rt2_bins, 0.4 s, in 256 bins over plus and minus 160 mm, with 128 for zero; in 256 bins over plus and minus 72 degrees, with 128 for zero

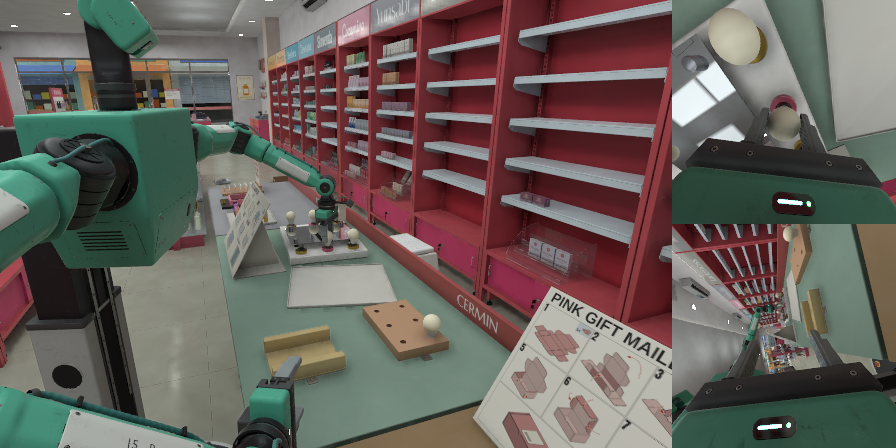R 412 -350 183, 22 96 -16, 0 -16 -99, 74. L 478 614 86, 0 0 -100, -42 -91 0, 44. Base. Camera 466 -875 618, 3 95 -30, 100 -4 -2

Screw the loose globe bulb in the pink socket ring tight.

0 128 128 128 128 128 128 83 128 128 128 128 127 44 165 128 128 128
